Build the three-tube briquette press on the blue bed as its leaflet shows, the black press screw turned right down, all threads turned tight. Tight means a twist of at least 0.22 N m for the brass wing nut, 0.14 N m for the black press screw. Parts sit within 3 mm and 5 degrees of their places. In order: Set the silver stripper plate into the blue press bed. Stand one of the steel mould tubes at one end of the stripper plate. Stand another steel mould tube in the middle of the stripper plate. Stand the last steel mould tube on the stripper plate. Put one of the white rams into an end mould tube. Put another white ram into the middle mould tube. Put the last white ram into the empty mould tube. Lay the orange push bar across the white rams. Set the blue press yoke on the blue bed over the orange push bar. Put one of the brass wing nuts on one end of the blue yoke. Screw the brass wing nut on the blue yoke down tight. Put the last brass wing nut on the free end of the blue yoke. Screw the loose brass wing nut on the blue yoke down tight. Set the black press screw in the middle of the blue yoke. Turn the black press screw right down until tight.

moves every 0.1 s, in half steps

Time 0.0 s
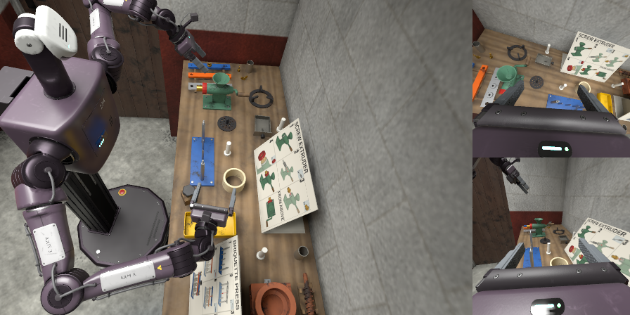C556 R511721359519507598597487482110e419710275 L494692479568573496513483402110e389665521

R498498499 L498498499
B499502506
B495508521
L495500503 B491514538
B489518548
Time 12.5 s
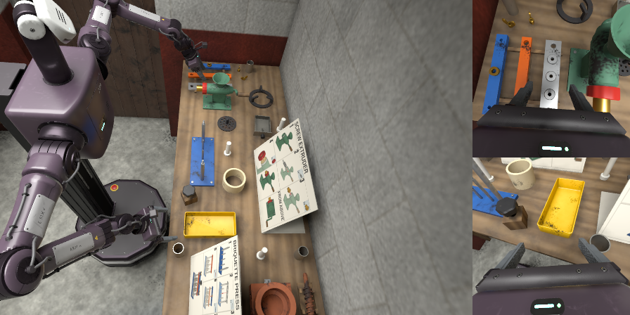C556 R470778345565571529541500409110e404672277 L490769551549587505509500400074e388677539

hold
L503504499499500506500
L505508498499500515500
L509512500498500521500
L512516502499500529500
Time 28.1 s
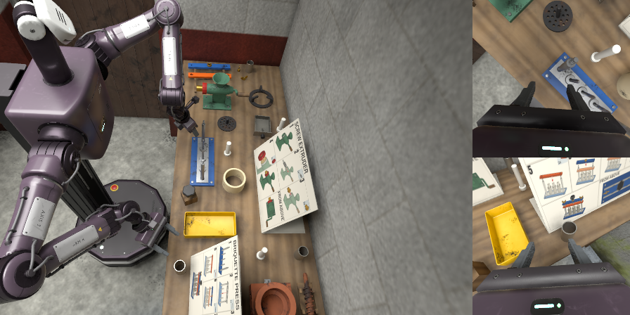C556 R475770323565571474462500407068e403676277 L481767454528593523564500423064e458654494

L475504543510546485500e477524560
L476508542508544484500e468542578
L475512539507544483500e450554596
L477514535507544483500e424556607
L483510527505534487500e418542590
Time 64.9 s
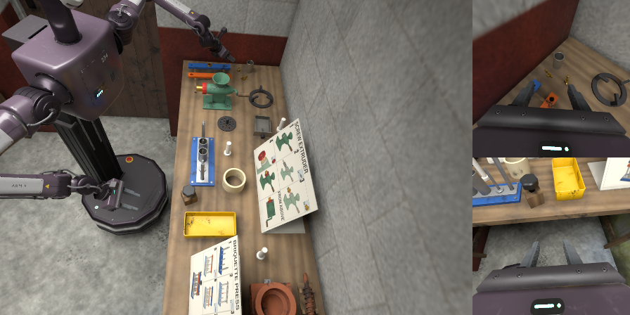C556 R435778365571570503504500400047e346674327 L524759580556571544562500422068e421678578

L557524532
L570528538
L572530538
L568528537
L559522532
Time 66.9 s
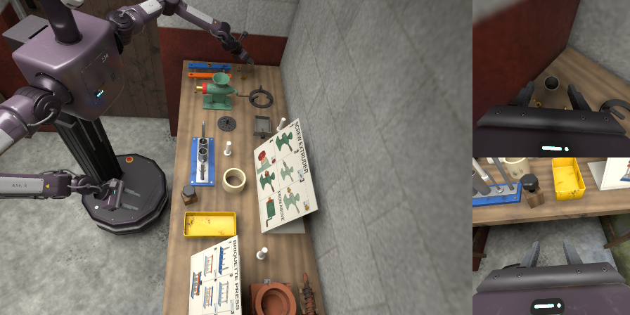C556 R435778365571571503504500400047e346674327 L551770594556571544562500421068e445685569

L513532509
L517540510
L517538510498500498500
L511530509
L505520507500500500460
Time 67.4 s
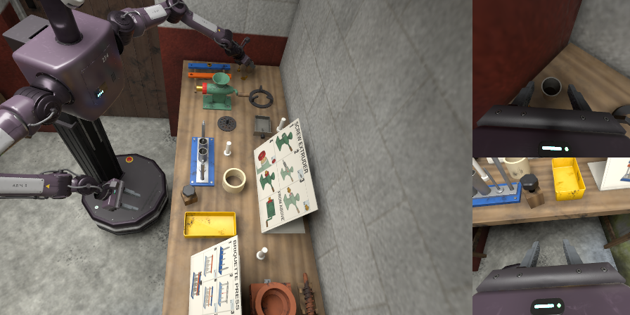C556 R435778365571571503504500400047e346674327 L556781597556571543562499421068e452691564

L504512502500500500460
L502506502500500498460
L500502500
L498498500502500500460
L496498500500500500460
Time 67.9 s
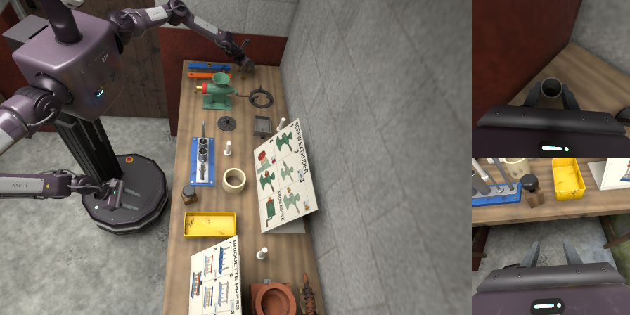C556 R435778365571571503504500400047e346674327 L557783598556570544562500421040e454692563

L496498500500500500490
L496498500500500500490
L498498500500500500490
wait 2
L496474498
L495450489500502500500
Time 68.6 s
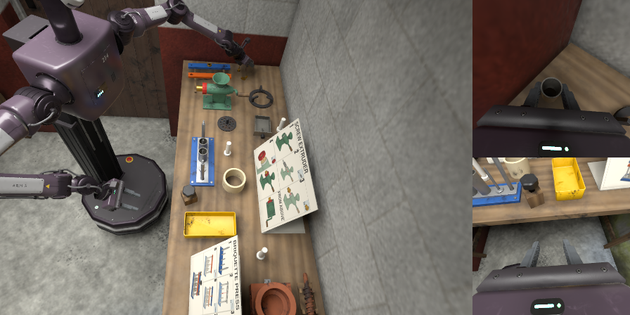C556 R435778365571571503504500400047e346674327 L557780598556571543561500421040e453691563

L489434467500510500500
L482428442500520500500
L476428425500526500500
L473432415500530498500
L473434411500530498500
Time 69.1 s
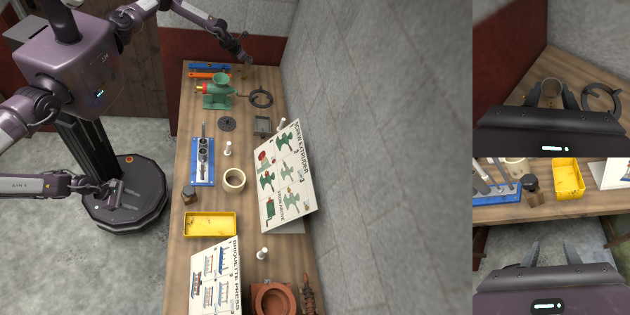C556 R435778365571571503504500400047e346674327 L551762579564570530543500410040e439683573

L476432409500530500500
L474434409500530500500
L471434410500530500500
L472434408500530500500e467500511
L472436406500532500500
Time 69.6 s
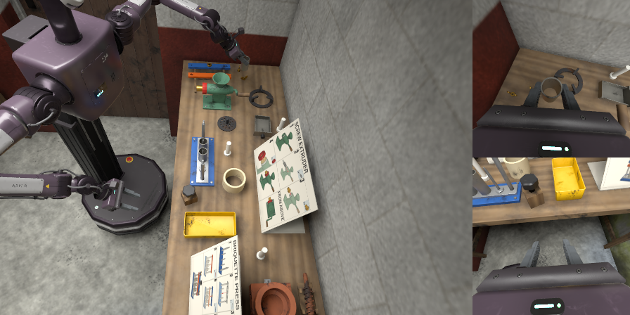C556 R435778365571571503504500400047e346674327 L544744554570570511516500401040e427679577

L470446402500532500500
L467458398500532500500
L465468394498532500500
L463478391498530500500
L464490389500530500500
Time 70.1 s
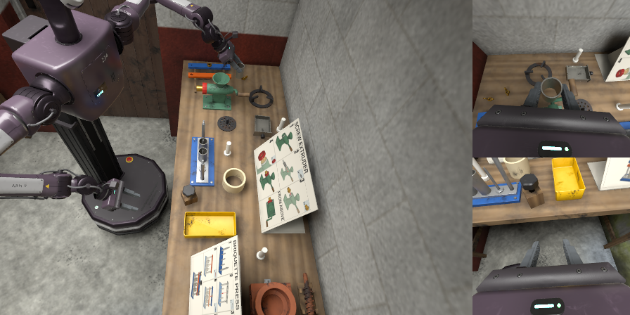C556 R435778365571571503504500400047e346674327 L534735526570571490486500401040e425679577

L464496389500530500500
L463498391500530500500
L463496391500532500500
L461496393500530500500
L461498393498530500500
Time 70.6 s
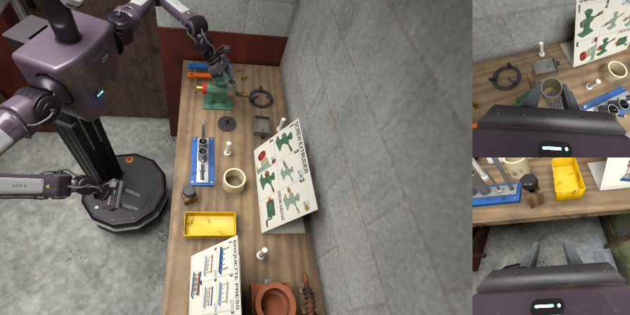C556 R435778365571571503504500400047e346674327 L524735495564571470458500409040e432680575

L461498393498530498500
L461500393500530498500
L461506395500530500500
L459510395500530500500e562504468
L461514395500530500500
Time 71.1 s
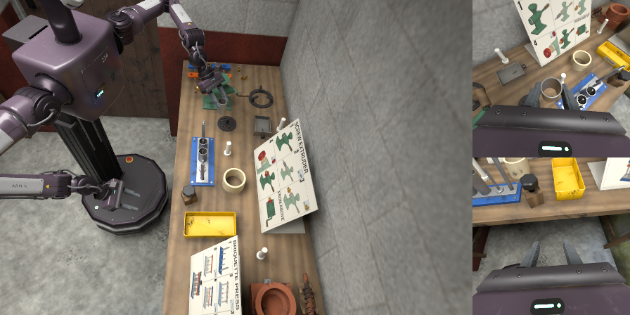C556 R435778365571571503504500400047e346674327 L514737465553570453433501425040e447682569

L461516397500530500500
L459524399500530500500
L460524399498528500500
L460526401498528500500
L460526401500530500500e557514436
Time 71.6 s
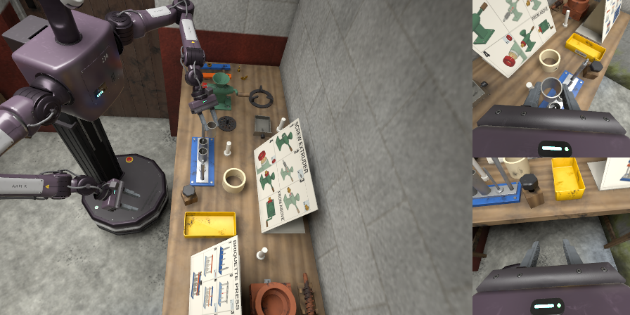C556 R435778365571571503504500400047e346674327 L504744439539571441417500444040e464686554

L464524408500528500500
L467518418498524500500
L471518437500520500500
L479516453500516500500
L487518474
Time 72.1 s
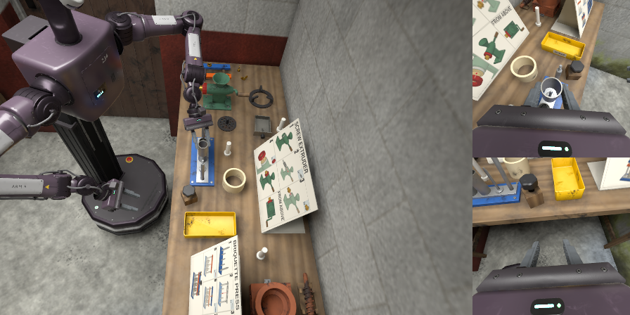C556 R435778364571571503504500400047e346674327 L496751417525571434406500465040e474690539

L493522491498504500500
L498520500
L500518502
hold
L498500502
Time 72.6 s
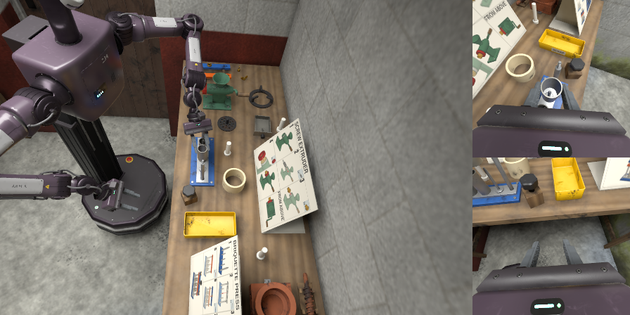C556 R435778364571571503504500400047e346674327 L496755416524571433406500466040e474693537

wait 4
L500498504
hold
L500498504
L500498504
hold
hold
L503508494
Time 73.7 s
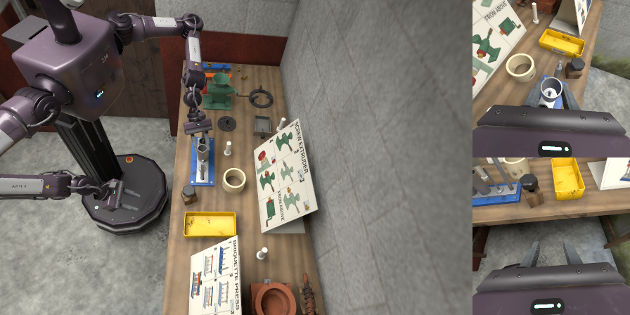C556 R435778364571571503504500400047e346674327 L496755417524571433406500466040e474693538

L506522485
L503542488
L500558498
L498560504e499520490
L498554504
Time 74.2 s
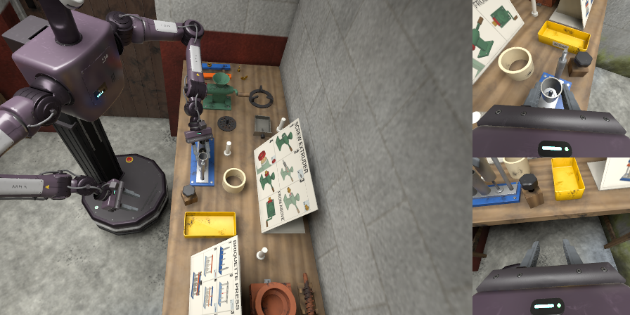C556 R435778364571571503504500400047e346674327 L497768414524571433406500466040e475698534

L498544504
L498534502
L498522502
L498516504
hold
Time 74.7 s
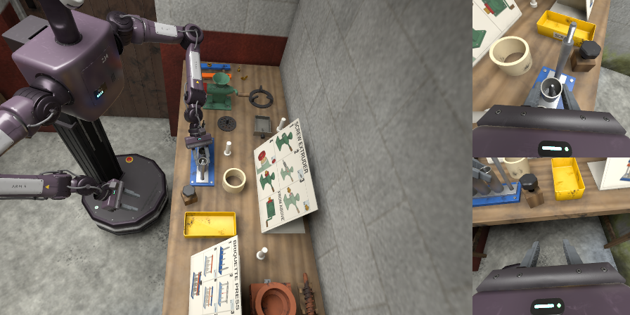C556 R435778364571571503504500400047e346674327 L497777414524570433406500466040e474702532

hold
L500498502
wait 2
L500498502500500500510
L500498502500500500507
hold
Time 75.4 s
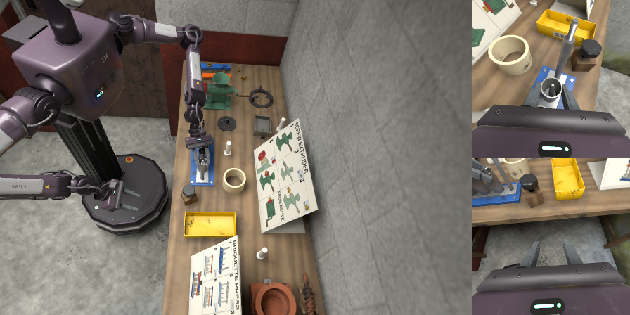C556 R435778364571571503504500400047e346674327 L497778414524571433406500466047e474702532

hold
hold
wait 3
L495478510500500500505
L496456516500498500500
L509438525500492500500
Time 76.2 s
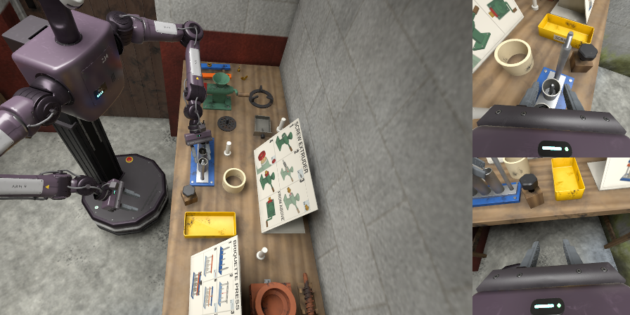C556 R435778364571570503504500400047e346674327 L497772416525571434407500464052e474700535

L528430535500486500500
L551438546500478500500
L573450554500470500500
L582464559500468500500
L586476561500466500500
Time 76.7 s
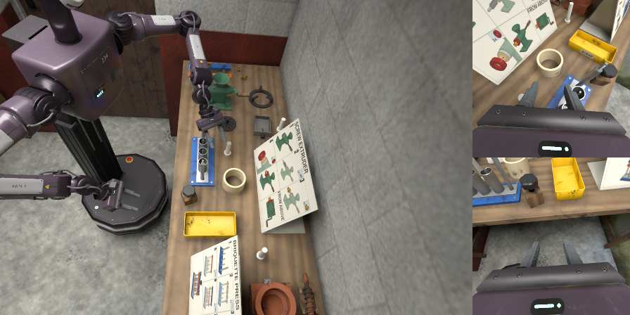C556 R435778365571571503504500400047e346674327 L515758430541571442419500442052e471693543

L588486562500468500500
L586494563500468500500e497490508
L586498563500468498500e500490504
L586498563500468498500
L588498564500468500500
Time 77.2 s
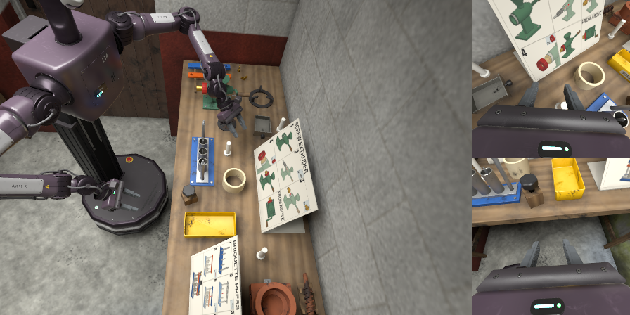C556 R435778365571570503504500400047e346674327 L540756448557570457440500420052e470691546

L586498563500470500500
L584498563500470500500
L584498565500468500500
L584498565500468498500
L584498563500468498500
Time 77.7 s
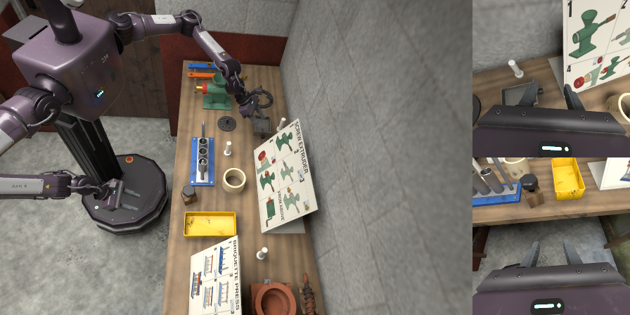C556 R435778365571571503504500400047e346674327 L564757465567570476467499406052e472691542

L582502563500468500500
L582508563500468500500
L576514560500470498500
L567518553502472498500
L552520544502476500500
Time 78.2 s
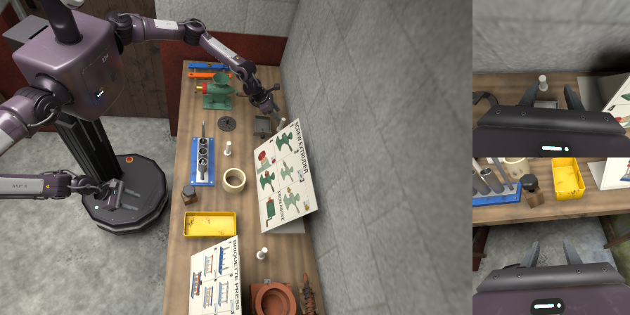C556 R435778365571571503504500400047e346674327 L586761481571571496495500400052e477694531

L539518532500482500500
L526514523500488498500
L514510516500492498500
L505504509
hold
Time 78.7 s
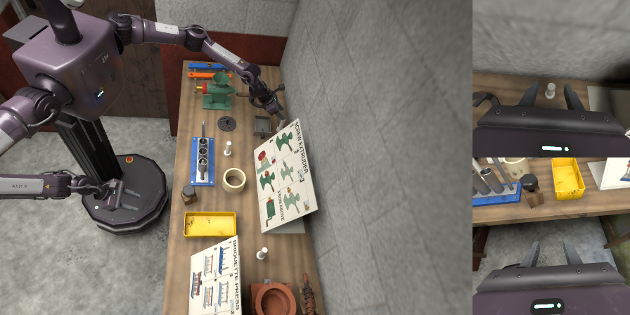C556 R435778365571571503504500400047e346673327 L592764486571570502504500400052e479696523

hold
hold
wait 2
L504516500
L508534501
L510542501
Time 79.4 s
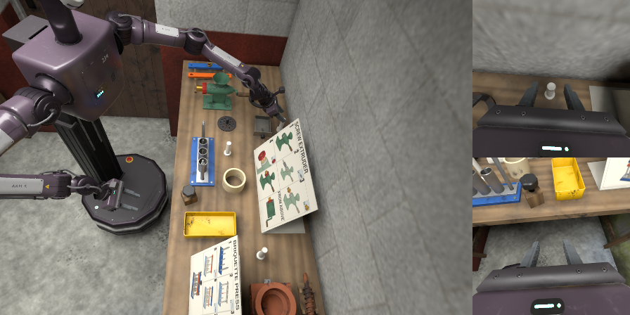C556 R435778365571571503504500400047e346673327 L593769486571570502503500400052e479697520

L514538500
L512532499
L508522501500500500460
L502512502500500500460
L500506502500500500460
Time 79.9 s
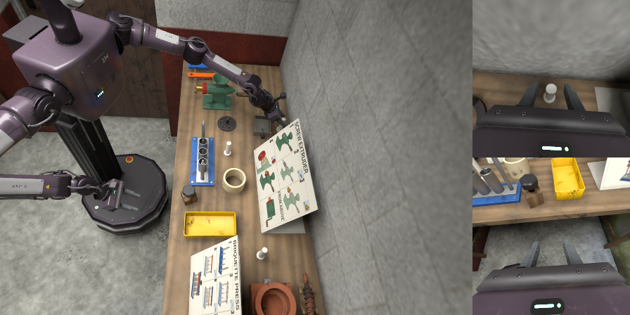C556 R435778364571571503504500400047e346673327 L597776485571571502503500400052e480702510

hold
hold
L496498504500500500460
L496498504500500500471
hold
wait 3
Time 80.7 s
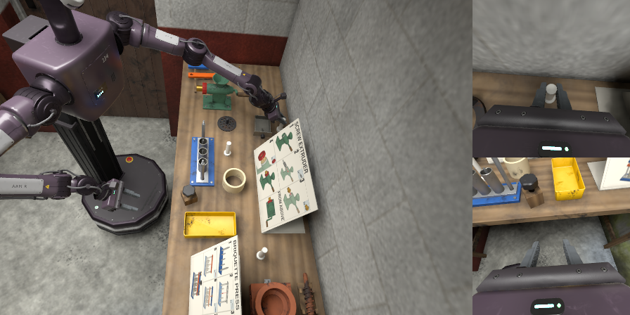C556 R435778365571571503504500400047e346673327 L597777485571571502503500400019e480702509

L494498501
hold
L494498501
hold
hold
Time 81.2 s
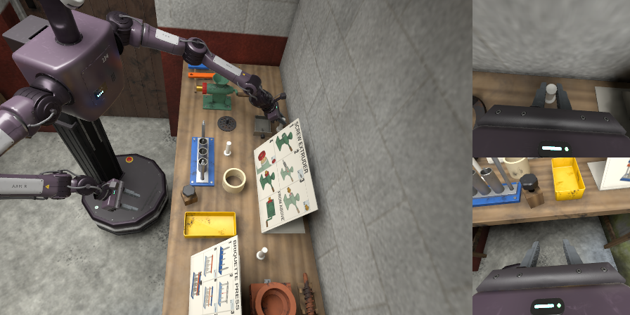C556 R435778365571571503504500400047e346673327 L597777485571571502503500400019e480702509

L494474501
L488450497500502500500
L470436481500510500500
L448434464500518500500
L432432455498522500500e488464571
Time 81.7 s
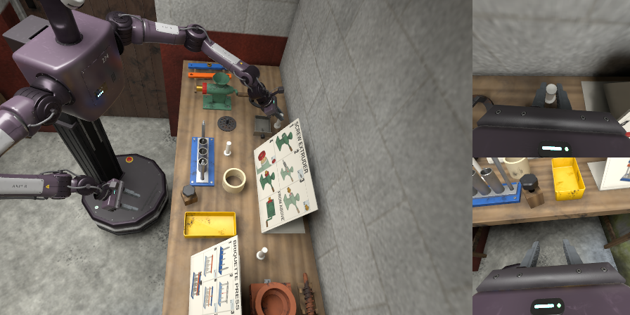C556 R435778365571570503504500400047e346673327 L588762480571570496494500400019e479696524

L427434448498526500500
L424438444500528500500
L422442441500528500500
L420450439500526502500
L416460437500526502500
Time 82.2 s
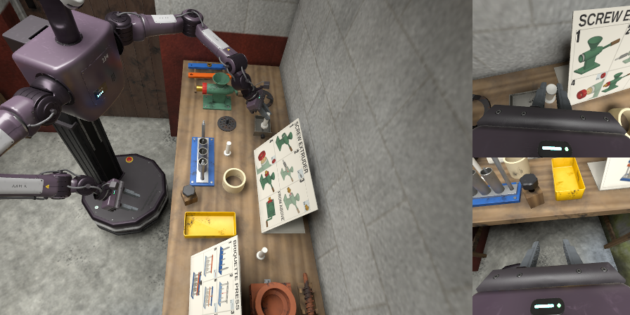C556 R435778365571571503504500400047e346673327 L567747464568570478469500405019e474688539

L412472434500528500500
L409484434500528500500
L407492432500528500500
L407498434500528502500
L407500434500526502500e503500494
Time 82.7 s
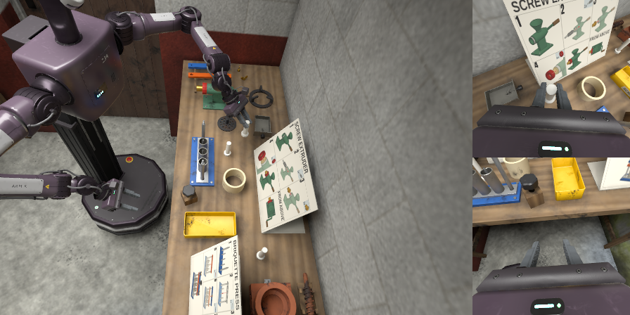C556 R435778365571571503504500400047e346674327 L541744445559571462445500416019e472688543

L407500434500526500500e505500490
L407498434498526500500e507498491
L406500436500526500500e510502483
L406498436500526500500
L406500438500526500500
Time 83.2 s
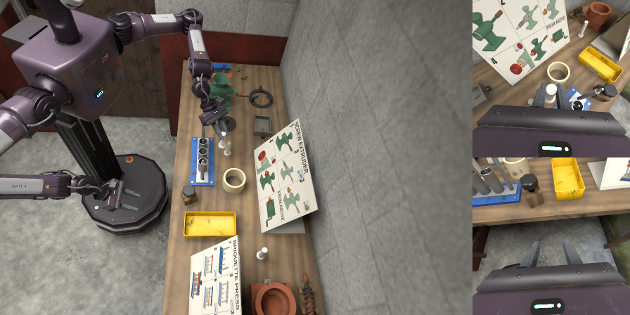C556 R435778365571571503504500400047e346674327 L515744427548570448426501432019e474688539

L414500442500524500500
L421498447500522502500
L436500457500518502500
L453504469500514500500
L470512483498510500500
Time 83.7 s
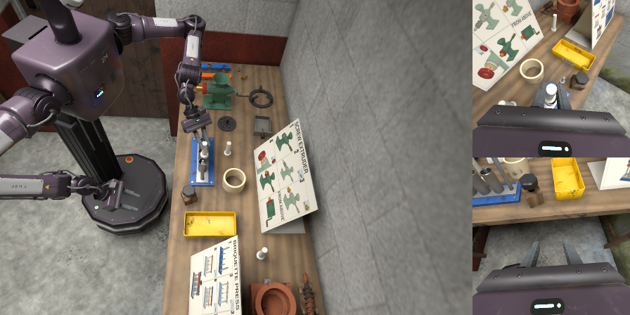C556 R435778364571571503504500400047e346674327 L498745414538571441416500446019e477690532

L485518494
L494520501
L498518502
L500510502
hold
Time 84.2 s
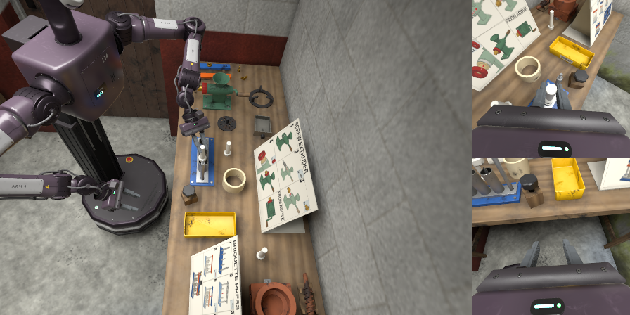C556 R435778365571571503504500400047e346674327 L497750414538570440415500447019e477692531

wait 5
L502498502
hold
hold
hold
L500512502
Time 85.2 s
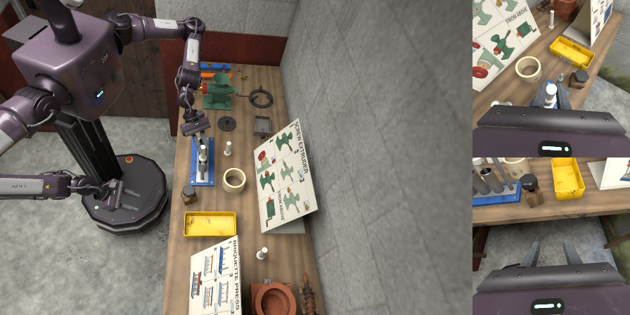C556 R435778364571571503504500400047e346674327 L497750414538570440415500447019e477692531

L502526500
L502528500
L500526502e500506498
L498534504
L500544502
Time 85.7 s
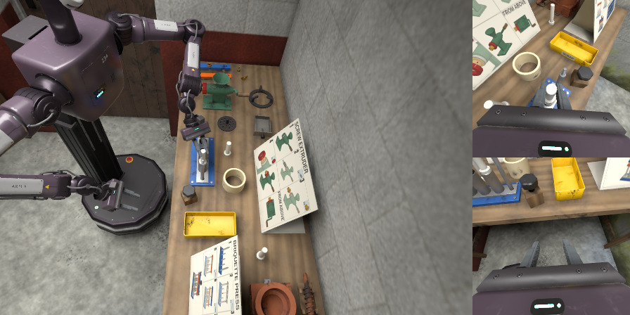C556 R435778364571570503504500400047e346674327 L498758413537571440415500447019e477695531

L500552502
L500552502
L500540502
L500526504
L500510504
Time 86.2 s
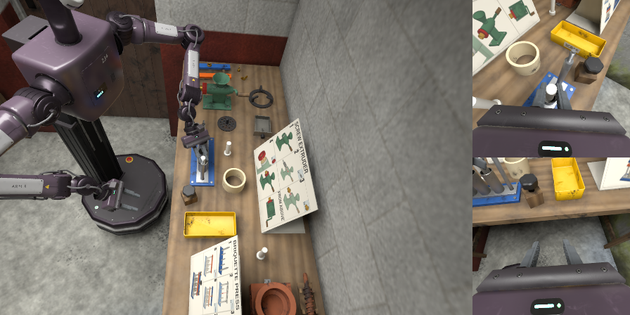C556 R435778364571571503504500400047e346674327 L498770413537570440415500447019e475701530

L500502504
hold
hold
hold
L500502502502500500512
hold
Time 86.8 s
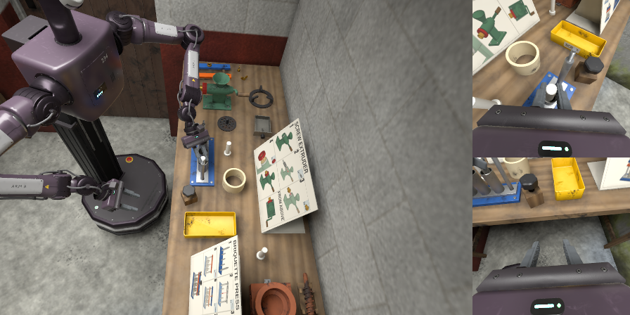C556 R435778364571570503504500400047e346674327 L498770413537570440415500447019e475701530

hold
L500502504500500500500
hold
hold
hold
hold
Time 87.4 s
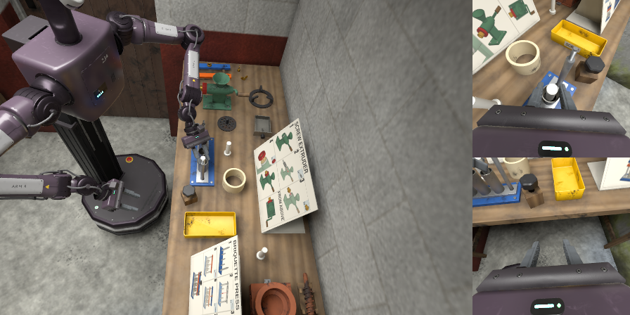C556 R435778364571570503504500400047e346674327 L498770413537570440415500447031e475701530

hold
L495478508
L488458515
L474456533500498500500
L460468554500494500500
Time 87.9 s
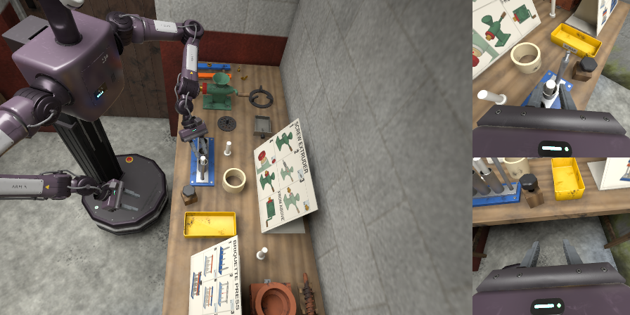C556 R435778364571571503504500400047e346674327 L495764417538571440416500446031e474698535

L448488571500492500500
L441508580500492500500
L441516584500490500500e452494571
L444516587500490500500e444488572
L450518589500490500500e434484575
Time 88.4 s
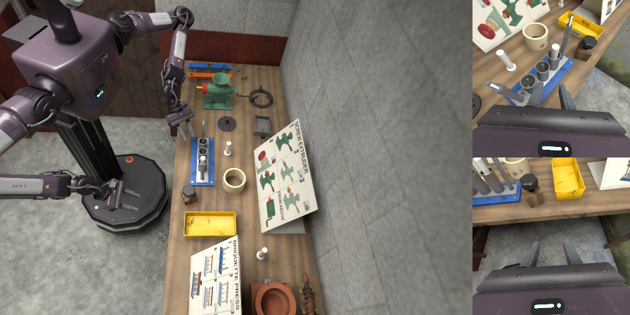C556 R435778365571571503504500400047e346674327 L479765441543571444421500439031e462696554

L458520592500490500500
L465522597500490500500
L475524600500490500500
L489524599500490498500
L504524597500490498500
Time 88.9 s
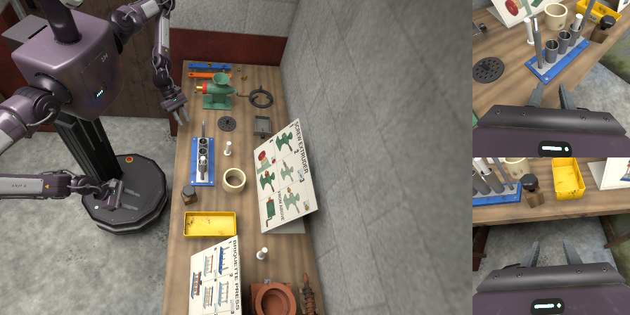C556 R435778365571570503504500400047e346674327 L472772469549571449428500431031e439687572

L518526590500490500500
L528524581500490500500
L529518565500492500500
L525514551500494500500
L518510534
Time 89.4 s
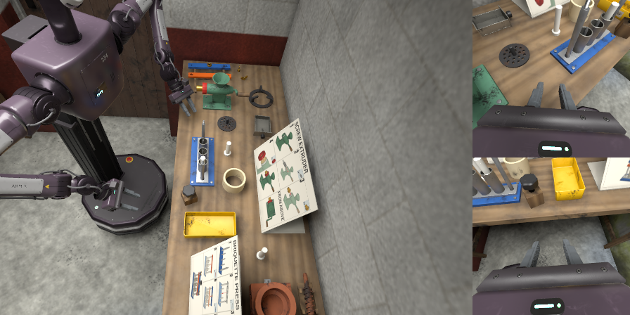C556 R435778365571571503504500400047e346674327 L479777486552571453433500426031e428679577

L512506521500498500500
L505502511
hold
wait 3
L498500498
hold
